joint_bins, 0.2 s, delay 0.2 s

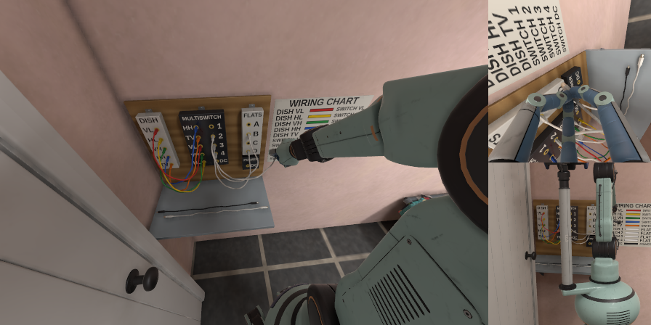R joints 26 -7 134 71 15 149, 432 -151 1119, 68 -10 -73, -36 82 -44, 0, tips 0 -3 143, 9 3 145, -9 2 145. Torso joints 288. Base. Head -25 43. Camera 46 175 1544, 66 -31 -69, -42 -91 0

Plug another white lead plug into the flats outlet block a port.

127 130 107 108 150 129 63 128 128 128 128 128 128 128 128 128 128 128 128 128 128 128
